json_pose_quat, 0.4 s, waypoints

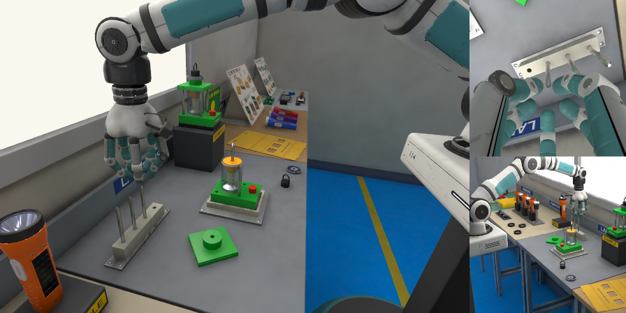R 758 111 157, 0 0 -100, 99 16 0, 28, tips 0 -22 147, 21 -7 147, 13 17 146, -13 18 147, -20 -6 146. Camera 492 548 428, 13 -89 -43, -98 -17 5
{"arm": {"position": [0.758, 0.111, 0.157], "rotation": [0.003, 0.649, 0.760, 0.000], "gripper": 0.028, "thumb": [0.000, -0.022, 0.147], "index": [0.021, -0.007, 0.147], "middle": [0.013, 0.017, 0.146], "ring": [-0.013, 0.018, 0.147], "little": [-0.020, -0.006, 0.146]}}

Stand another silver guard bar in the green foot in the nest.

{"arm": {"position": [0.758, 0.111, 0.150], "gripper": 0.010, "thumb": [0.000, -0.014, 0.143], "index": [0.009, -0.003, 0.142], "middle": [0.006, 0.008, 0.141], "ring": [-0.006, 0.008, 0.142], "little": [-0.009, -0.003, 0.141]}}
